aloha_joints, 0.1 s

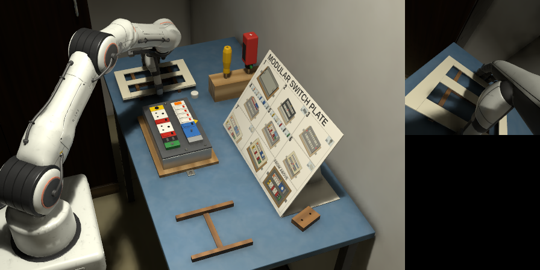R joints -49 56 63 28 44 -80, 494 657 22, 0 0 -100, 0 100 0, 136, tips 22 -23 171, 30 160 169, 5 160 172, -18 160 167, -40 151 142. Torso joints 496. Base. Camera 189 -878 1155, 23 70 -67, 95 -31 -1
[-0.854, 0.980, 1.102, 0.493, 0.776, -1.392, 1.00, 0.022, -0.023, 0.171, 0.030, 0.160, 0.169, 0.005, 0.160, 0.172, -0.018, 0.160, 0.167, -0.040, 0.151, 0.142, 0.496, 0.000, 0.000, 0.000]

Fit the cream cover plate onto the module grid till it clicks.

[-0.854, 0.966, 1.107, 0.491, 0.781, -1.389, 1.00, 0.021, 0.018, 0.177, 0.029, 0.139, 0.175, 0.006, 0.144, 0.175, -0.018, 0.153, 0.169, -0.040, 0.152, 0.142, 0.496, 0.000, 0.000, 0.000]
